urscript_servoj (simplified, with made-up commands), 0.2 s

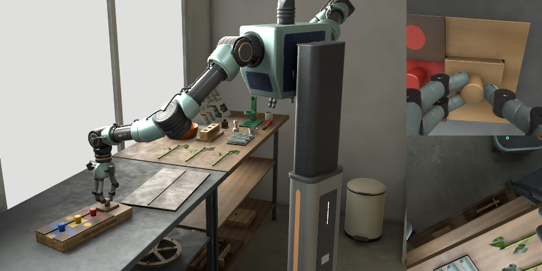R joints -28 119 129 -87 50 135, 365 -365 294, 0 0 -100, 0 100 0, 126, tips 0 -75 146, 12 74 147, -12 74 147. L joints -2 52 70 54 -77 89, 371 600 78, -3 0 -100, 27 -96 -1, 13, tips 0 16 145, 12 -14 146, -12 -15 146. Torso joints 855. Base. Camera -1079 1358 770, 73 -62 -27, -65 -76 -2
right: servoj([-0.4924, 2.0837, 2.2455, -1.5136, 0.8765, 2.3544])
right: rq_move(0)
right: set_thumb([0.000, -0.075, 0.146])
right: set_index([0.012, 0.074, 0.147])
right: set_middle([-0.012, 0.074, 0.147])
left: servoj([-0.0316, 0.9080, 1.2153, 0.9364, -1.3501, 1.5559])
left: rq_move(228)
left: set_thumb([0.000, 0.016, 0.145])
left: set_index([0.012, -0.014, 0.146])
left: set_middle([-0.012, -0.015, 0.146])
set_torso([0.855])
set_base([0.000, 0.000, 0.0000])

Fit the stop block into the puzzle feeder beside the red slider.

right: servoj([-0.4940, 2.0871, 2.2447, -1.5118, 0.8737, 2.3544])
left: servoj([-0.0465, 0.9083, 1.2293, 0.9316, -1.3354, 1.5677])
left: rq_move(254)
left: set_thumb([0.000, 0.001, 0.138])
left: set_index([0.012, -0.003, 0.142])
left: set_middle([-0.012, -0.004, 0.142])
set_base([0.000, 0.000, -0.0002])
